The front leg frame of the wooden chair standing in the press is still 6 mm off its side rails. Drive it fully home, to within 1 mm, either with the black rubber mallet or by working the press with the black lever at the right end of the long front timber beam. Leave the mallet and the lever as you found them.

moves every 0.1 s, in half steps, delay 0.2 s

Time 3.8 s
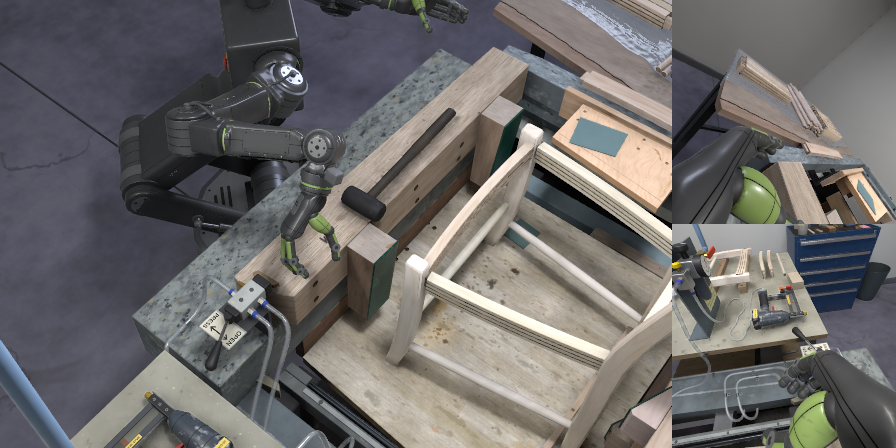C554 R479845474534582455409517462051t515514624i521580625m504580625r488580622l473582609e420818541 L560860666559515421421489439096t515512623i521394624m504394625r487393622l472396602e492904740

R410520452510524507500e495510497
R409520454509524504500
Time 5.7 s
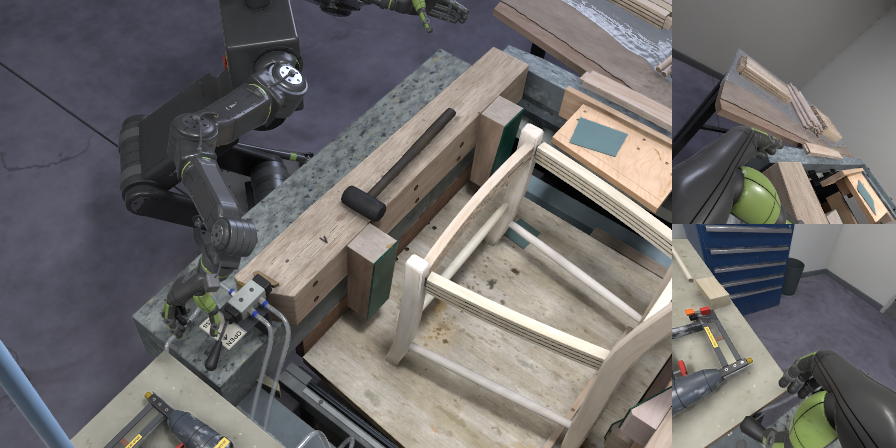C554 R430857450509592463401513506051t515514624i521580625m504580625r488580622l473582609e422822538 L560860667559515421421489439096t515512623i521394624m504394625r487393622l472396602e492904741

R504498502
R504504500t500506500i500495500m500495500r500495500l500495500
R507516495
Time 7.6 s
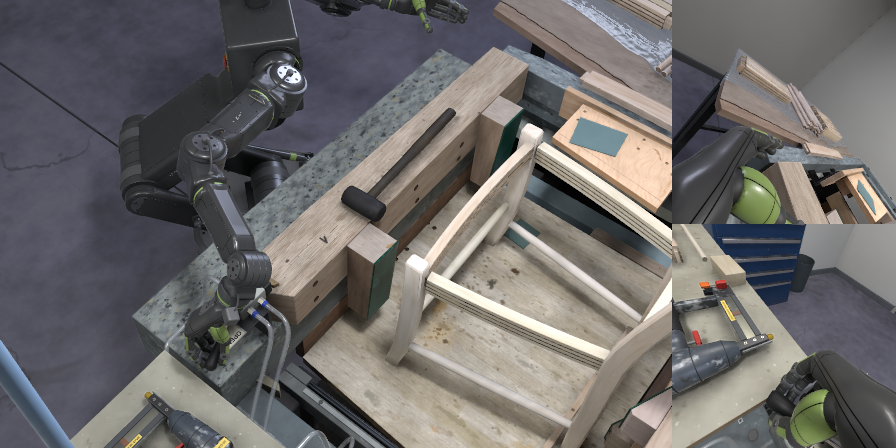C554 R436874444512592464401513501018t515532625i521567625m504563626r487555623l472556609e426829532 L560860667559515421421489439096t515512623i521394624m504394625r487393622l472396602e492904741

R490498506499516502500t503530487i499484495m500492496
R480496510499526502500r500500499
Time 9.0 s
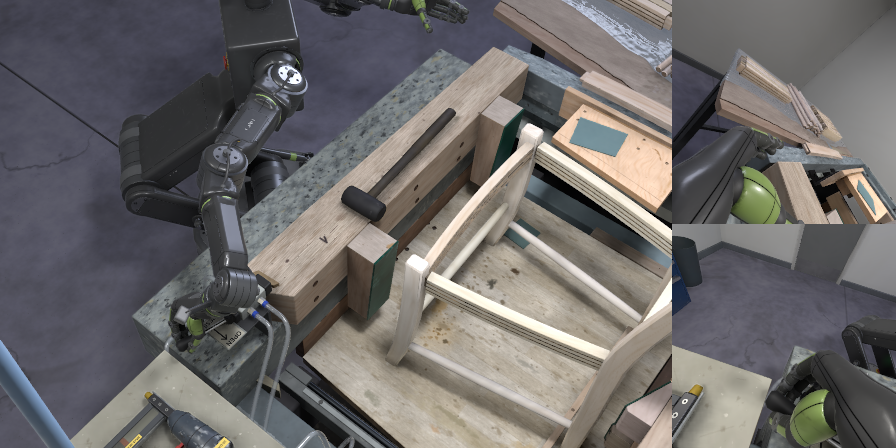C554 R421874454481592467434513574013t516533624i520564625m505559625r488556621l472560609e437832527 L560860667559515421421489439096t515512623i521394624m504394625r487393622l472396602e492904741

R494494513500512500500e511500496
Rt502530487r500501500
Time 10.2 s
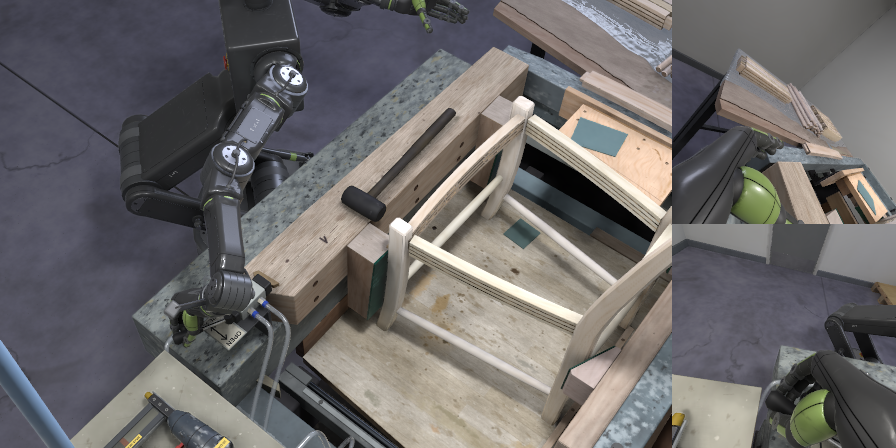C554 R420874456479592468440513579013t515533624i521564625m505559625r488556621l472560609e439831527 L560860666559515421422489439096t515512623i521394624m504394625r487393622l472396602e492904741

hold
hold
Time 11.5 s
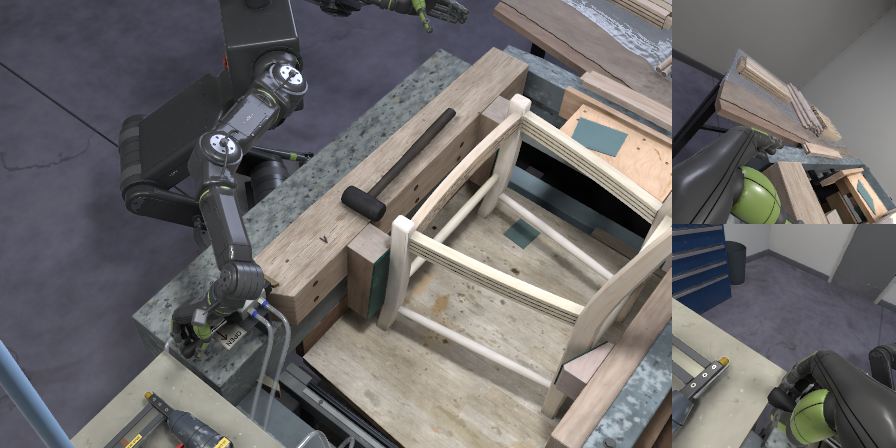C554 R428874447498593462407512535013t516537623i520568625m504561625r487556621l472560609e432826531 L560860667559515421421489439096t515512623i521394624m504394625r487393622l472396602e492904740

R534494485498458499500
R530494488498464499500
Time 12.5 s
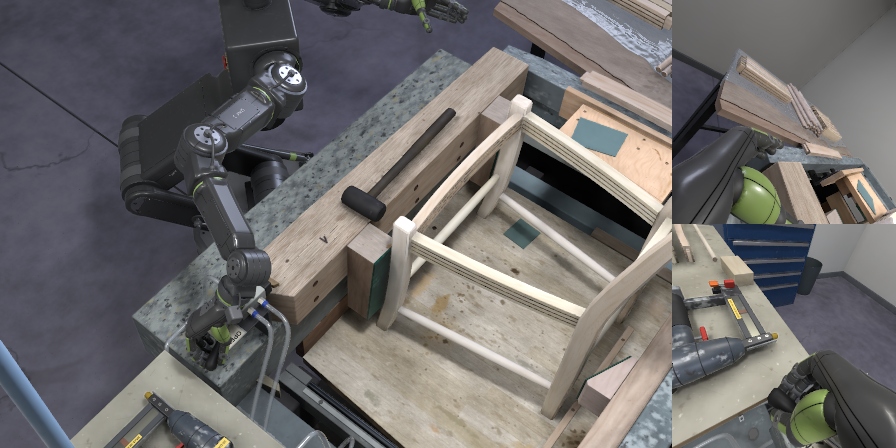C554 R437874444513592464401513496013t515536623i520567625m504561625r488556621l472560609e426825534 L560860667559515421421489439096t515512623i521394624m504394625r487393622l472396602e492904741

R496492503500510500500t499510496i501492498m500496498r500499500
R496490503498508499500t500500499i500501500m500501500r500501500
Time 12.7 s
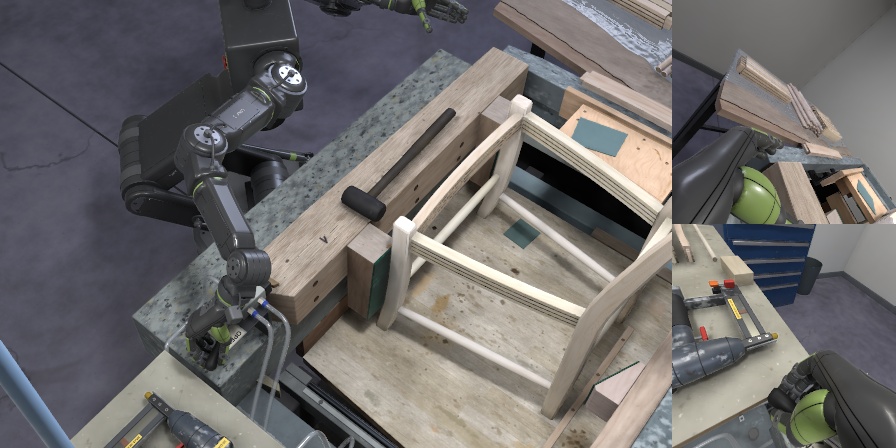C554 R437874444513593464401513497013t515536623i520567625m504561625r488556621l472560609e427825534 L560860667559515421421489439096t515512623i521394624m504394625r487393622l472396602e492904741

R497484505t500498500i499503500m500503500r500503500l500503500
R497470512t500497500i499505500m500504500r500505500l500505500
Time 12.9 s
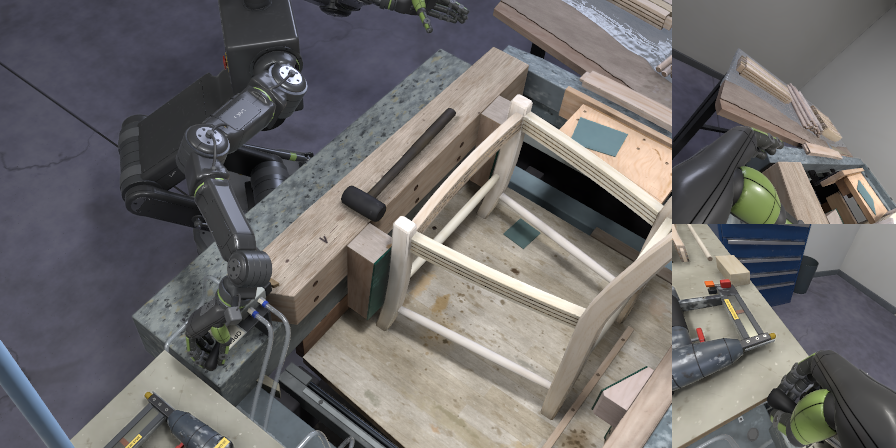C554 R437874444512593464401513501014t515535624i520567625m504561625r488557621l472560609e428825533 L561860667559515421422489439096t515512623i521394624m504394625r487393622l472396602e492904741

R495456520t500485500i500513500m500513499r500518500l499515500
R493438528t500473500i501519500m501521499r500525499l500519501
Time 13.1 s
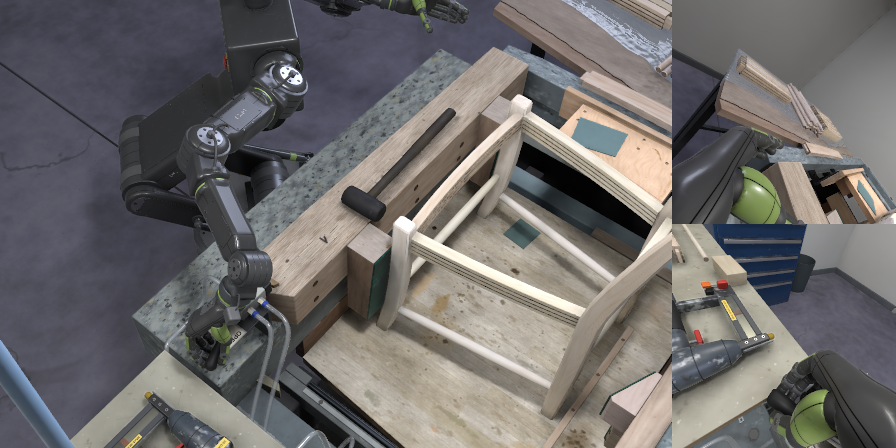C554 R436873444512592463401513501019t515533624i520570625m504564626r488560622l472562609e427824534 L560860666559515421421489439096t515512623i521394624m504394625r487393622l472396602e492904741

R494428530t500480500i501512500m501517499r500518500l500516500
R494426530t500491500i501502500m500508500r500509500l502508499
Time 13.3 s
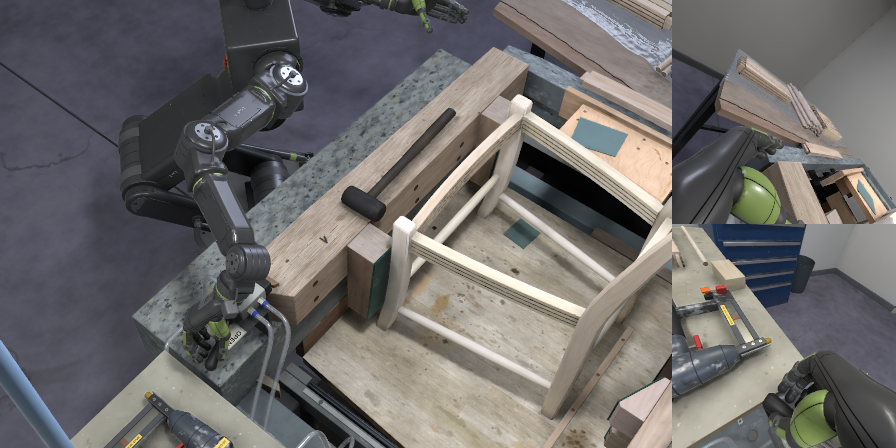C554 R435868446512592463401513501036t515524624i519578626m503572625r488570622l471571610e426821536 L560860667559515421421489439096t515512623i521394624m504394625r487393622l472396602e492904741

R496432527m500501500l501506499e494476517
R498446523
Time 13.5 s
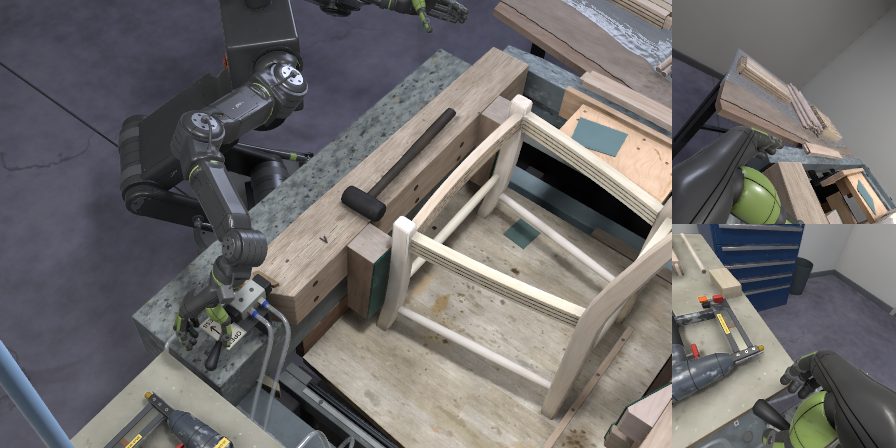C554 R434860449512592463401513501061t515510624i520586625m504584625r488583621l472582610e425816539 L560860667559515421421489439096t515512623i521394624m504394625r487393622l472396602e492904741

R498462517
R499478511
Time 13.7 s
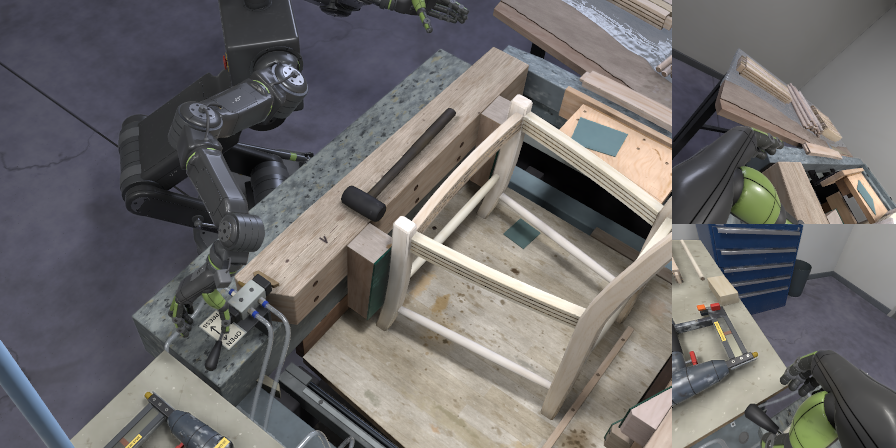C554 R434853452511592463401513501060t515510624i521584626m504584625r488584622l472585609e424814541 L560860667559515421421489439096t515512623i521394624m504394625r487393622l472396602e492904740

hold
hold
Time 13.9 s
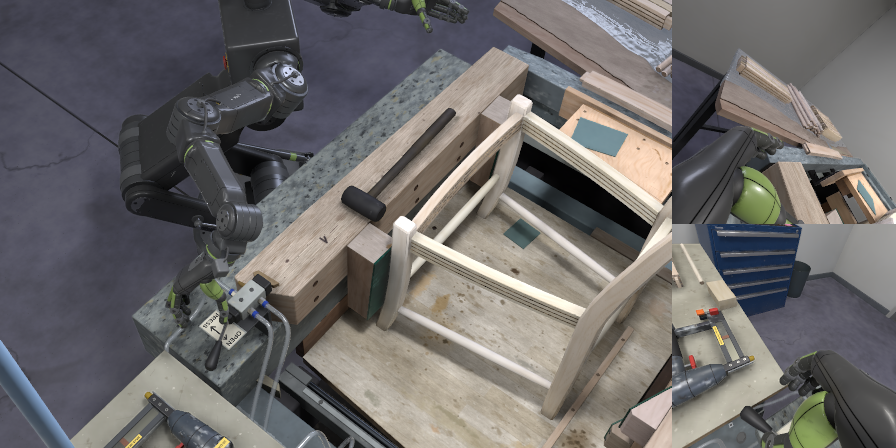C554 R433850453511592463401513501059t515510624i521584626m504584625r488584622l472587609e424813542 L560860667559515421421489439096t515512623i521394624m504394625r487393622l472396602e492904740

R502498501
hold
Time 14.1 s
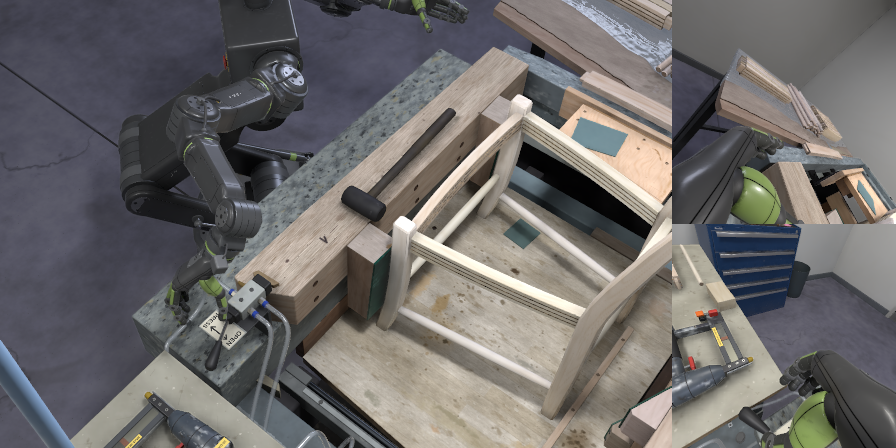C554 R433850453512592463401513501059t515510624i521584626m504584625r488584622l472587609e424813542 L560860667559515421421489439096t515512623i521394624m504394625r487393622l472396602e492904740

hold
hold
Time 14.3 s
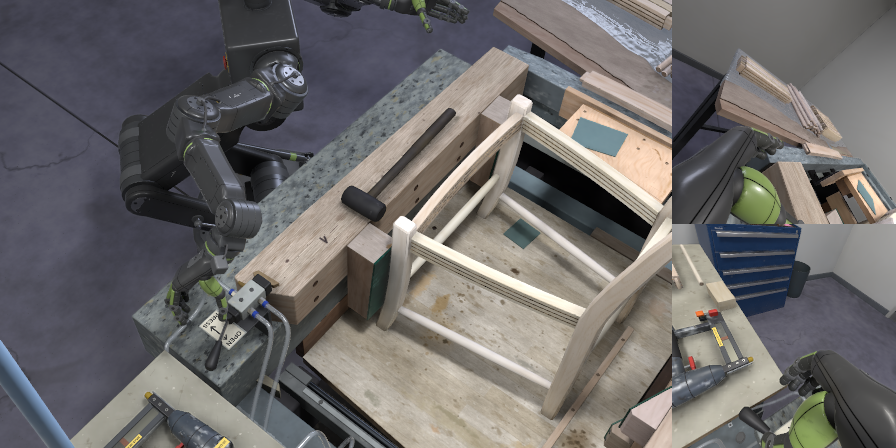C554 R433850453512592463401513501059t515510624i521584626m504584625r488584622l472587609e424813542 L560860667559515421421489439096t515512623i521394624m504394625r487393622l472396602e492904740

hold
hold
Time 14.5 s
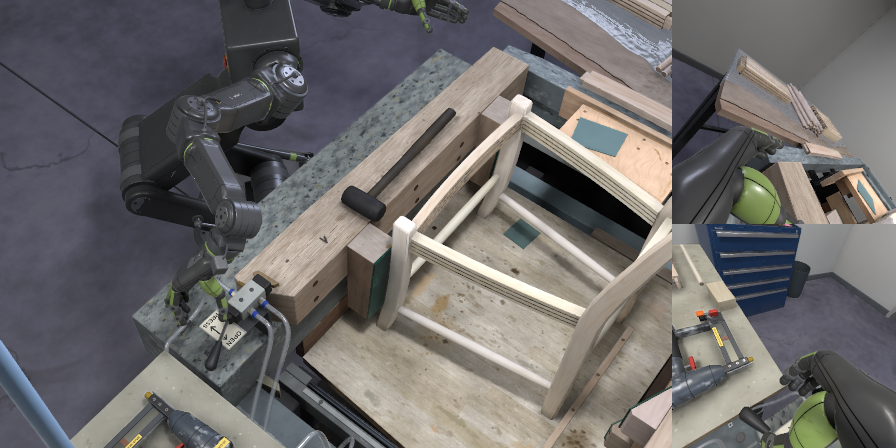C554 R433850453512592463401513501059t515510624i521584626m504584625r488584622l472587609e424813542 L560860667559515421421489439096t515512623i521394624m504394625r487393622l472396602e492904740

hold
hold
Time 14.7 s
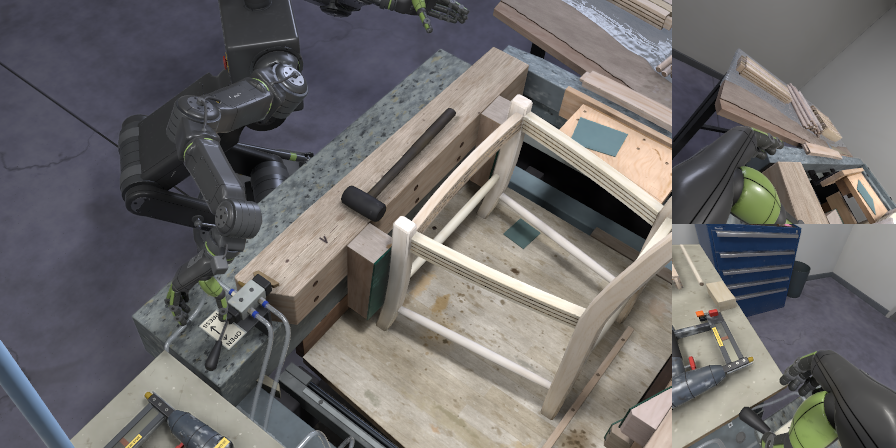C554 R433850453512592463401513501059t515510624i521584626m504584625r488584622l472587609e424813542 L560860667559515421421489439096t515512623i521394624m504394625r487393622l472396602e492904740

done
